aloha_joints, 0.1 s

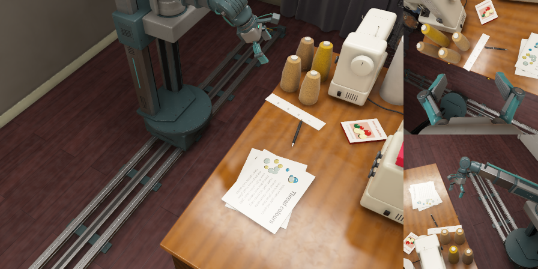R joints 33 108 104 100 32 -96 136, 676 -262 1070, 42 35 -84, 36 -91 -20, 96. Torso joints 567. Camera 1084 -1236 1836, -39 53 -75, 84 54 -5
[0.571, 1.883, 0.104, 0.100, 0.550, -1.677, 2.369, 1.00, 0.567]

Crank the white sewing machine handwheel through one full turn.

[0.571, 1.883, 0.104, 0.100, 0.550, -1.677, 2.369, 1.00, 0.567]
